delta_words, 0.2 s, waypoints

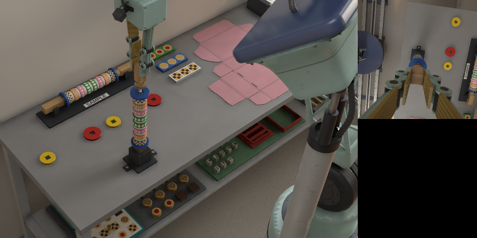R -59 1060 1254, 0 100 0, -66 0 76, 25. Base. Camera 1463, 3 71 70, 100 -4 0

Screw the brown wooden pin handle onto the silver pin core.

R left 2 down 9 tipaway 0 close 8 B500500500
